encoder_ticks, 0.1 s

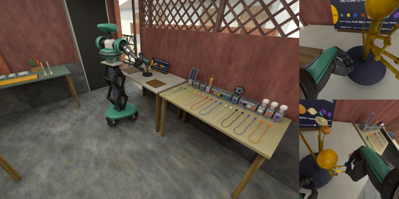R joints 24 45 -38 111 14 -112 105, 419 -306 980, -1 0 -100, 29 -96 -1, 0, tips 17 39 106, 19 51 108, 6 44 69, -10 40 62, -21 40 56. L joints 28 -8 -66 58 -18 -46 106, 454 -199 841, 14 -52 -84, -97 -26 0, 6, tips 15 -36 124, 24 -57 125, 6 -57 125, -10 -41 66, -22 -39 60. Torso joints 412. Base. Camera -1255 -1616 1659, 68 51 -53, 60 -80 -1
2316,2561,1614,3315,2211,774,3245,0,17,39,106,19,51,108,6,44,69,-10,40,62,-21,40,56,2368,1956,1297,2711,1846,1528,3251,6,15,-36,124,24,-57,125,6,-57,125,-10,-41,66,-22,-39,60,412,0,0,2048

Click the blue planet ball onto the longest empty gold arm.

2315,2558,1612,3305,2208,782,3244,0,18,42,105,19,48,106,6,44,69,-10,40,62,-21,40,55,2369,1947,1297,2678,1847,1542,3256,12,15,-36,125,24,-57,126,5,-69,130,-10,-41,66,-21,-39,60,411,0,0,2048
